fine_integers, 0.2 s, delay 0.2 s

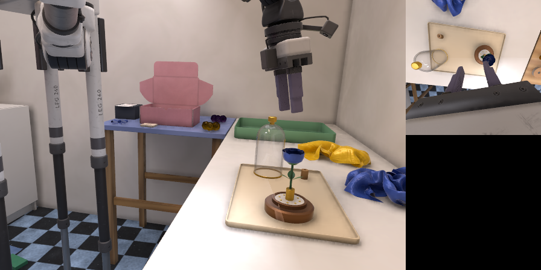R 775 145 206, 16 8 -98, 69 -72 6, 44. Camera 954 -413 263, -56 80 -21, 82 58 3
77495,14540,20620,-28918,-11655,-2857,4403

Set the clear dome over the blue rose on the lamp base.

71407,22843,20763,-28678,-9100,-5507,4404
